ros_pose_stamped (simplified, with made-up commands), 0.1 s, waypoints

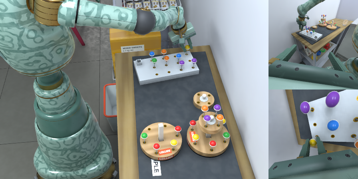R 604 -280 77, 32 -10 -94, -89 30 -33, 23. L 315 133 199, 27 -90 -35, -96 -20 -22, 110. Base. Camera -205 -1184 1095, 33 59 -73, 84 -54 -6
right_pose: {position: {x: 0.6044, y: -0.2795, z: 0.0773}, orientation: {x: -0.577, y: 0.799, z: -0.137, w: 0.100}}
right_gripper: {position: 0.0225}
left_pose: {position: {x: 0.3150, y: 0.1331, z: 0.1989}, orientation: {x: 0.597, y: -0.563, z: 0.495, w: 0.286}}
left_gripper: {position: 0.1100}
base: {forward: 0.0000, left: 0.0000, turn_left: 0.000}

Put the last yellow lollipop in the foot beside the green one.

right_pose: {position: {x: 0.6046, y: -0.2792, z: 0.0906}, orientation: {x: -0.577, y: 0.799, z: -0.137, w: 0.101}}
right_gripper: {position: 0.0175}
left_pose: {position: {x: 0.3153, y: 0.1327, z: 0.1986}, orientation: {x: 0.597, y: -0.564, z: 0.495, w: 0.286}}
base: {forward: 0.0000, left: 0.0001, turn_left: 0.000}
